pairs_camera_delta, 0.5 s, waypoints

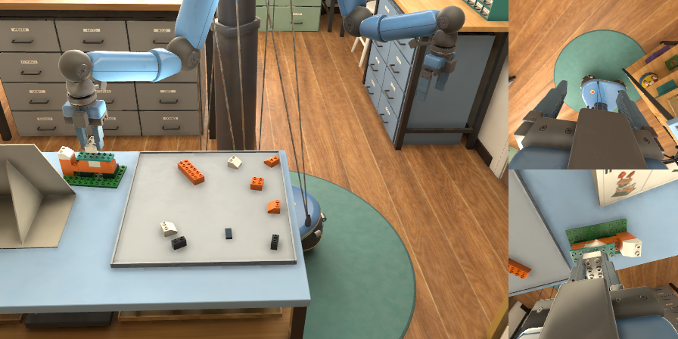R -431 -69 1281, -3 80 60, -100 -7 4, 30. L 545 -241 1485, -2 80 60, -74 39 -55, 94. Base. Camera 1698, 2 -80 -60

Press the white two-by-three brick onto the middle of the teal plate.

R: position x=+0 y=+2 z=+2 rotation rx=+0.0 ry=+0.1 rz=-0.1 grip=-10 | L: position x=+0 y=+0 z=+0 | base forward=+0 left=+0 turn_left=+0.0
